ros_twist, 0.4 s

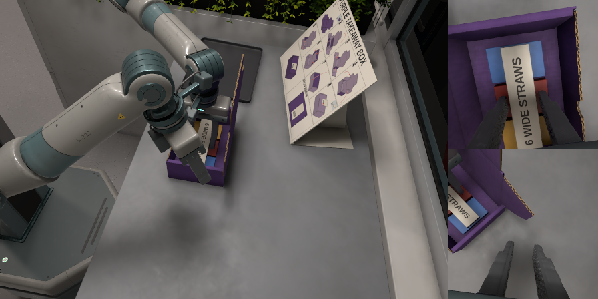R 647 -131 981, 31 6 -95, 61 -78 15, 30. L 615 63 837, 0 0 -100, -100 0 0, 49. Base. Camera 721 -516 1565, -4 61 -79, 99 16 7

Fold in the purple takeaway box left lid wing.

right_twist: {linear: {x: 0.007, y: 0.008, z: 0.007}, angular: {x: 0.02, y: 0.01, z: 0.13}}
right_gripper: {position: 0.030}
left_twist: {linear: {x: -0.002, y: 0.000, z: 0.194}, angular: {x: 0.00, y: 0.00, z: 0.00}}
left_gripper: {position: 0.049}
cmd_vel: {linear: {x: 0.000, y: 0.000}, angular: {z: 0.000}}
